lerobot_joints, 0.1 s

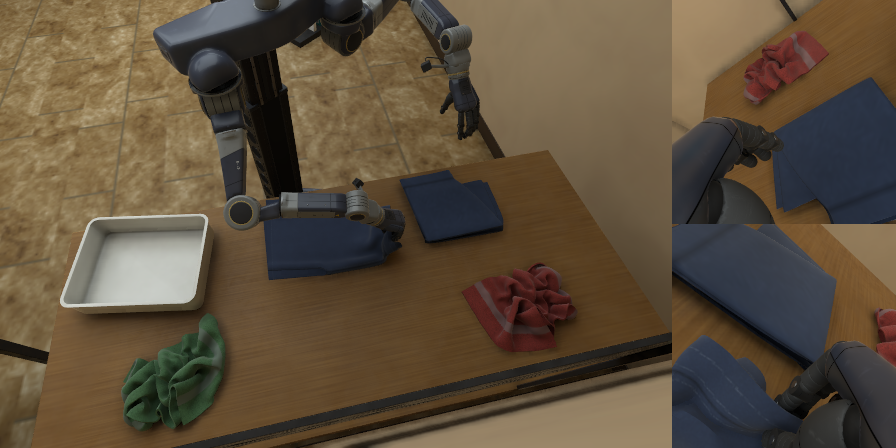R joints 26 57 -87 76 65 -47 -13, 522 17 65, 1 2 -100, 50 87 3, 3, tips 16 35 124, 21 53 126, 5 53 126, -13 48 122, -27 49 109. L joints 89 98 -91 107 99 -50 -3, 449 346 263, 0 0 -100, -94 34 0, 96, tips 15 12 123, 21 -106 124, 4 -106 125, -13 -107 122, -28 -104 102. Torso joints 630. Base. Camera 843 -479 1079, -39 33 -86, 66 75 -1
{"right_j1.pos": 25.9, "right_j2.pos": 56.9, "right_j3.pos": -87.0, "right_j4.pos": 76.1, "right_j5.pos": 65.0, "right_j6.pos": -47.0, "right_j7.pos": -12.6, "right_grip.pos": 3, "right_thumb_x.pos": 16.2, "right_thumb_y.pos": 34.8, "right_thumb_z.pos": 124.3, "right_index_x.pos": 21.0, "right_index_y.pos": 53.1, "right_index_z.pos": 126.4, "right_middle_x.pos": 4.7, "right_middle_y.pos": 53.3, "right_middle_z.pos": 126.3, "right_ring_x.pos": -12.7, "right_ring_y.pos": 47.5, "right_ring_z.pos": 121.6, "right_little_x.pos": -27.3, "right_little_y.pos": 49.0, "right_little_z.pos": 109.4, "left_j1.pos": 88.9, "left_j2.pos": 97.9, "left_j3.pos": -91.2, "left_j4.pos": 106.8, "left_j5.pos": 99.3, "left_j6.pos": -49.7, "left_j7.pos": -3.1, "left_grip.pos": 100, "left_thumb_x.pos": 14.9, "left_thumb_y.pos": 12.2, "left_thumb_z.pos": 122.9, "left_index_x.pos": 21.2, "left_index_y.pos": -106.0, "left_index_z.pos": 124.0, "left_middle_x.pos": 3.7, "left_middle_y.pos": -106.3, "left_middle_z.pos": 125.0, "left_ring_x.pos": -12.8, "left_ring_y.pos": -106.8, "left_ring_z.pos": 121.6, "left_little_x.pos": -28.2, "left_little_y.pos": -104.2, "left_little_z.pos": 102.3, "t1.pos": 629.7, "forward.pos": 0.0, "left.pos": 0.0, "turn_left.pos": 0.0}

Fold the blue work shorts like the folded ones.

{"right_j1.pos": 29.1, "right_j2.pos": 58.3, "right_j3.pos": -86.1, "right_j4.pos": 81.2, "right_j5.pos": 65.2, "right_j6.pos": -49.7, "right_j7.pos": -11.3, "right_grip.pos": 0, "right_thumb_x.pos": 20.0, "right_thumb_y.pos": 71.8, "right_thumb_z.pos": 105.7, "right_index_x.pos": 19.3, "right_index_y.pos": 30.2, "right_index_z.pos": 115.5, "right_middle_x.pos": 4.7, "right_middle_y.pos": 40.3, "right_middle_z.pos": 120.3, "right_ring_x.pos": -12.5, "right_ring_y.pos": 46.8, "right_ring_z.pos": 121.3, "right_little_x.pos": -27.6, "right_little_y.pos": 49.5, "right_little_z.pos": 109.3, "left_j1.pos": 88.9, "left_j2.pos": 97.9, "left_j3.pos": -91.3, "left_j4.pos": 106.8, "left_j5.pos": 99.2, "left_j6.pos": -49.6, "left_j7.pos": -3.1, "left_grip.pos": 100, "left_thumb_x.pos": 15.0, "left_thumb_y.pos": 12.3, "left_thumb_z.pos": 122.9, "left_index_x.pos": 21.1, "left_index_y.pos": -105.4, "left_index_z.pos": 123.8, "left_middle_x.pos": 3.8, "left_middle_y.pos": -106.4, "left_middle_z.pos": 124.6, "left_ring_x.pos": -12.8, "left_ring_y.pos": -106.7, "left_ring_z.pos": 121.6, "left_little_x.pos": -28.5, "left_little_y.pos": -104.6, "left_little_z.pos": 102.4, "t1.pos": 629.8, "forward.pos": -0.2, "left.pos": 0.2, "turn_left.pos": 0.0}
